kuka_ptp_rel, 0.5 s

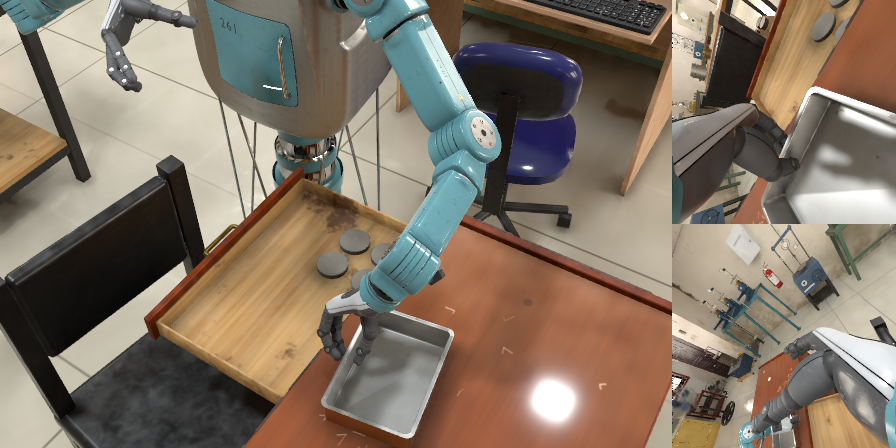R joints 89 16 -60 124 -142 74 -27, 455 117 539, 12 98 -14, 93 -16 -33, 96, tips 15 -12 123, 21 106 124, 4 106 125. L joints 28 49 -7 76 78 -80 -107, 503 455 116, 37 18 -91, 0 98 19, 18, tips 15 -31 124, 20 -65 125, 4 -63 125. Torso joints 266. Camera 1043 832 1110, -56 -40 -72, -56 83 -3

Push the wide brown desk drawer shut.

L: PTP_REL {A1 -7.84, A2 2.11, A3 0.81, A4 23.08, A5 -3.76, A6 -0.22, A7 19.60}
L: GRIP(85.4)
L: SET_thumb({thumb_x 0.0, thumb_y 27.3, thumb_z 1.2})
L: SET_index({index_x 0.5, index_y -29.2, index_z 0.8})
L: SET_middle({middle_x -0.1, middle_y -29.1, middle_z 1.1})
